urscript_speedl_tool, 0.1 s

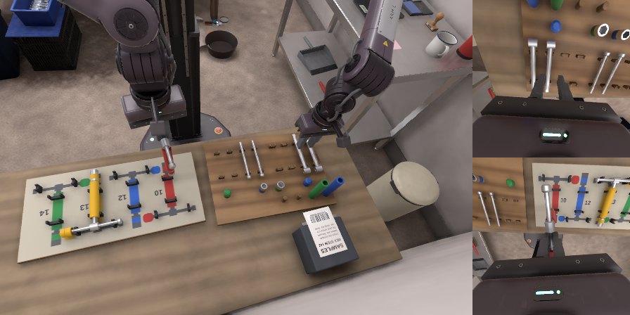R -112 509 330, 0 100 0, -93 0 -37, 7. L 276 631 405, -3 100 -1, -98 -3 -21, 26. Base. Camera 1522, 10 87 48, 99 -11 0

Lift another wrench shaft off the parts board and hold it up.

speedl(in_tool([-0.028, 0.031, 0.010, -0.01, 0.05, -1.44]), a=5) # right
rq_move(255) # right
speedl(in_tool([0.008, -0.004, 0.065, 0.04, 0.01, 0.00]), a=5) # left
rq_move(196) # left
set_base([0.000, 0.000, 0.00])
